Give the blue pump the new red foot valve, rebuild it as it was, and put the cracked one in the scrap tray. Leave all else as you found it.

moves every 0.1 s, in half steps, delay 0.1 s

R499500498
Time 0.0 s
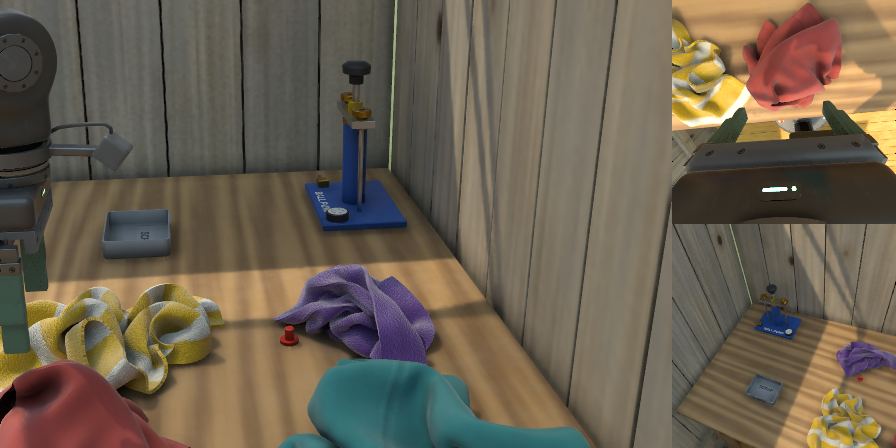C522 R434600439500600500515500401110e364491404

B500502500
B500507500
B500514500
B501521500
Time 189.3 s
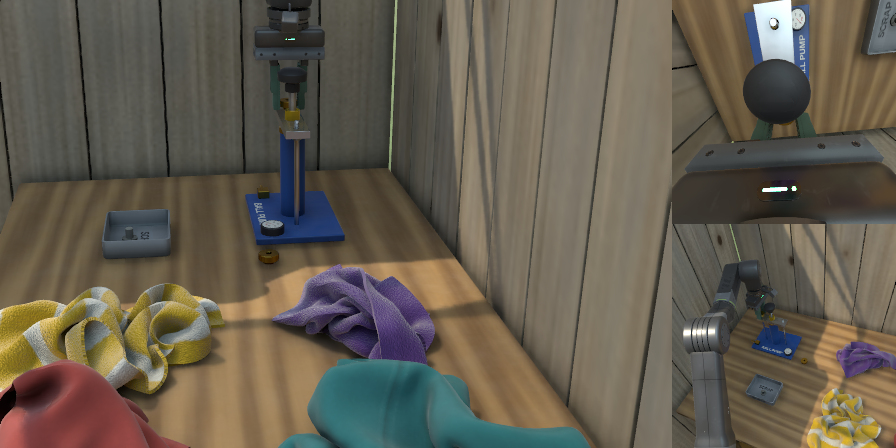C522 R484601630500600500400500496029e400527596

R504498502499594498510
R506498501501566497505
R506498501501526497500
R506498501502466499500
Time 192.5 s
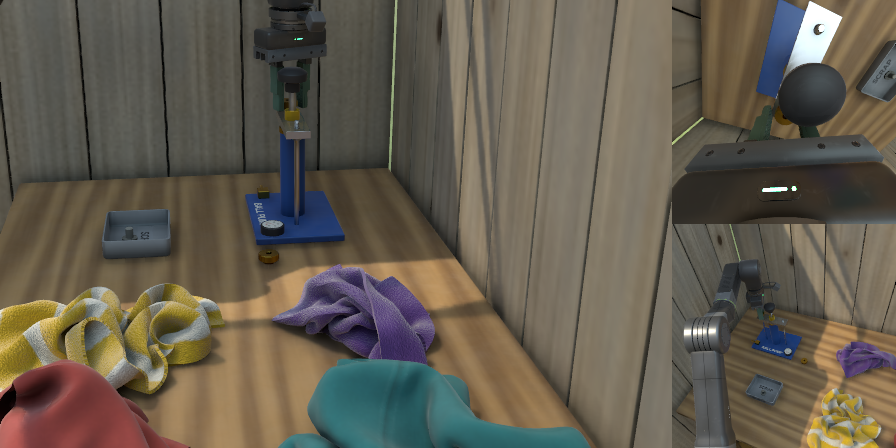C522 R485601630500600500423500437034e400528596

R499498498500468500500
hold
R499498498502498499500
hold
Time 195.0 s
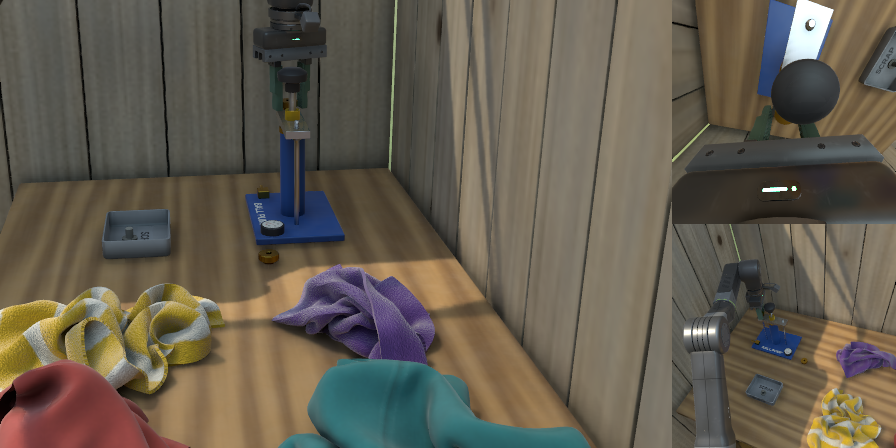C522 R485601630500600500417500444034e400528596

R499498498500436500500
R499498498500476500500
R499498498500536500500
R499498498502586499500
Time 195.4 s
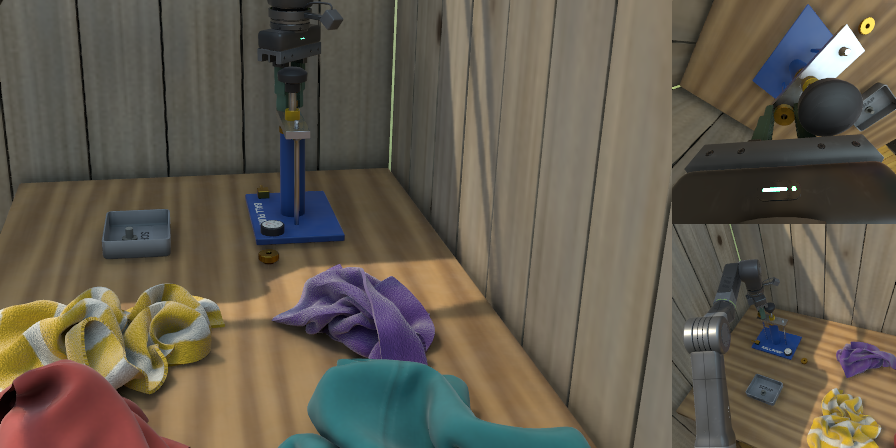C522 R485601630500600500440499420027e400528596

R500498500502606499500
R500498500500612500496
R501498502500614500500
R501498502501612497500
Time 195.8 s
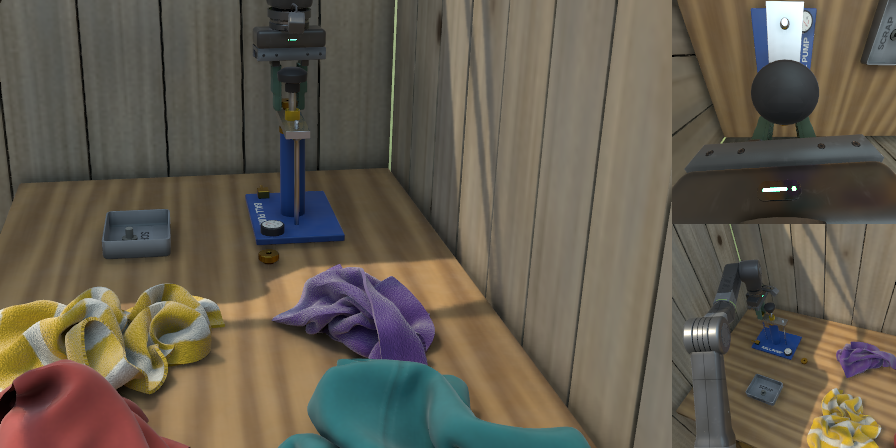C522 R484601629499600500401499485027e400528596

R504498502501606497500
R504498502501596497510
R506498501501566497507
R506500501501526497500
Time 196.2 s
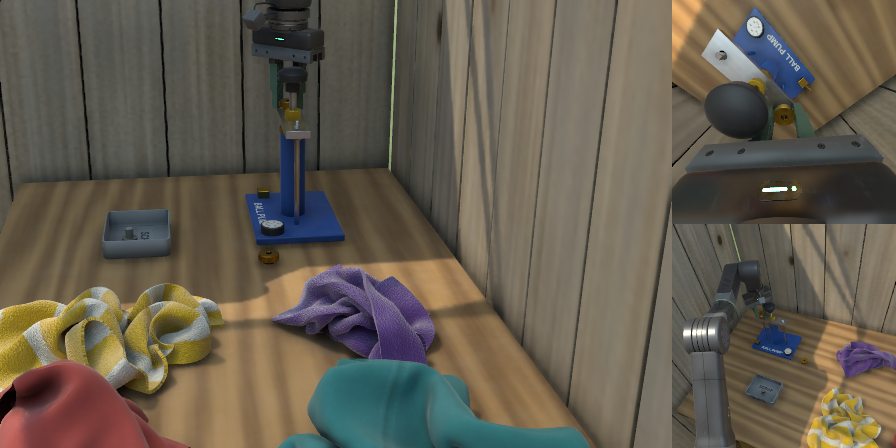C522 R484601630499600500416499555027e400528596

R506500501501468497500
R503500501502418499500
R499496498502394499500
R498496494502390499500
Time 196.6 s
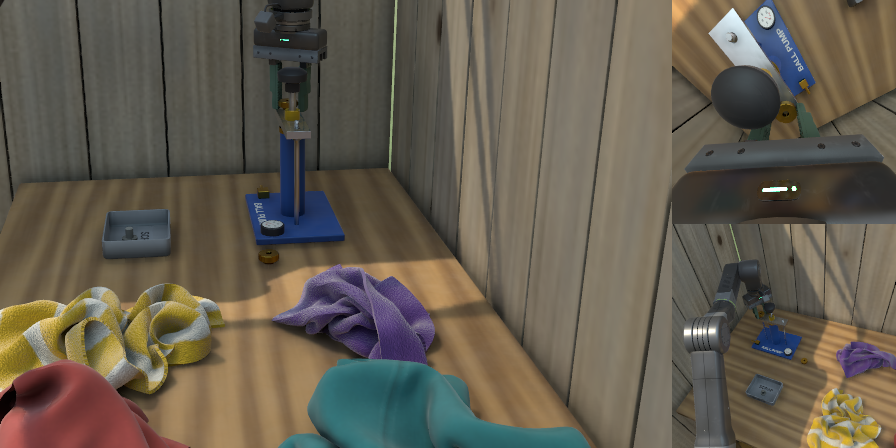C522 R485602631499600500403499523035e400528596

R498496494499390498500
R499498496499390498500
R499498498500394500500
R499498498501406502490
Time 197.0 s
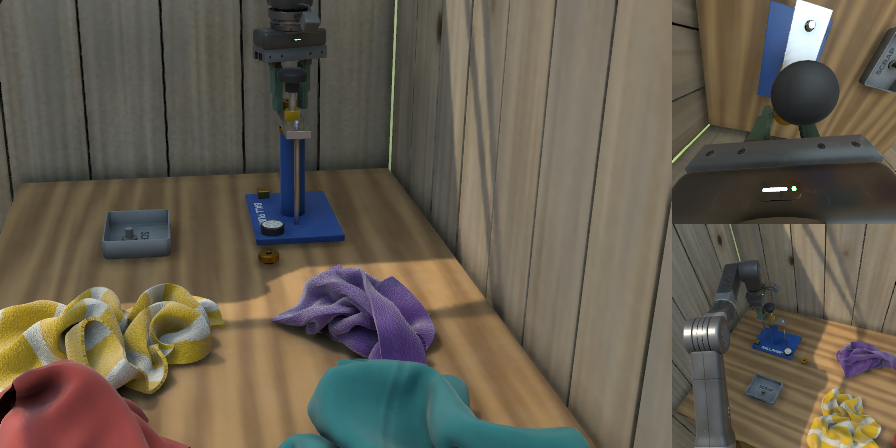C522 R485601630500600500417500444034e400528596

R497498499500438500500
R496498498500470500500
R496498498500488500500
R499496498
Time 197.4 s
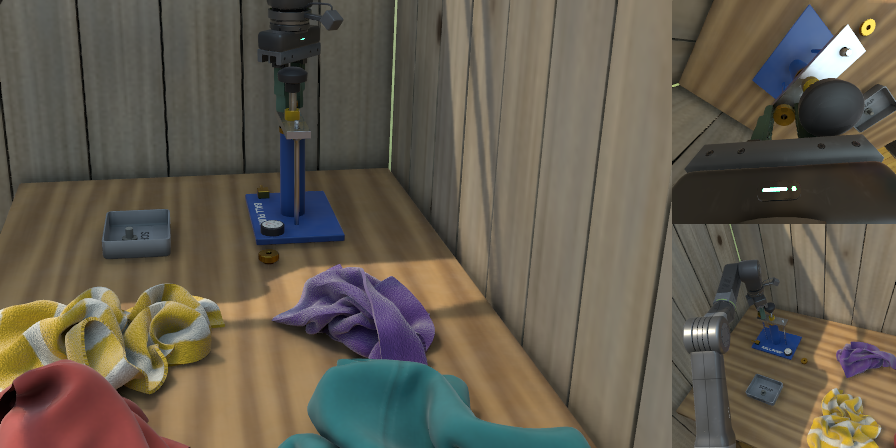C522 R485601630500600500445500416029e400528596

hold
R499496498502500499494
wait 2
R499496498500546500500
R499496498500594500500
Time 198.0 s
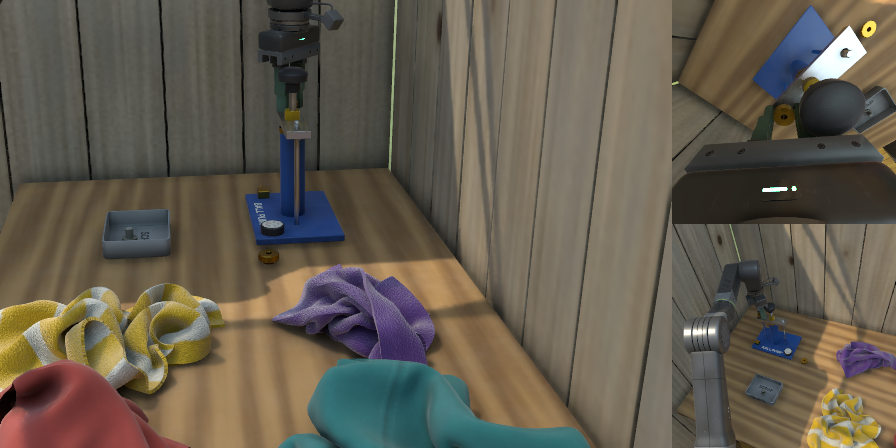C522 R485601630500600500446500416028e400528596

R500496500502610499500
R500496500502610499500
R501496502502612499500
R503496501501610497500
